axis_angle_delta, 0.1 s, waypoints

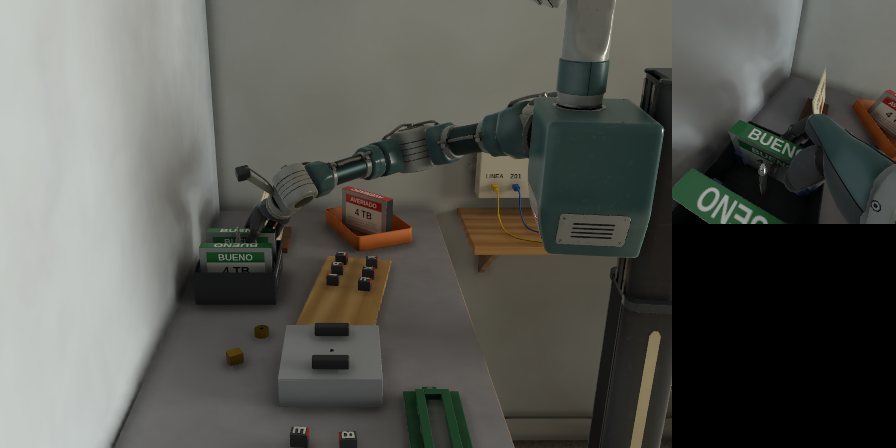R 666 -219 81, 46 10 -88, 22 -98 0, 20, tips 18 28 124, 23 63 125, 5 62 125, -13 60 121, -28 59 109. Base. Camera 274 1168 690, 13 -92 -37, -99 -14 -1

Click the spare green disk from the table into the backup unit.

position: 0.0 0.0 0.3; rotation: -0.53 0.39 -0.75 1.1; gripper: 0.5; thumb: 0.3 4.0 -1.9; index: -0.3 -2.2 -0.9; middle: 0.0 -1.1 -0.3; ring: 0.0 -0.5 -0.2; little: 0.0 -0.1 0.0
base: 0.0 0.0 0.0
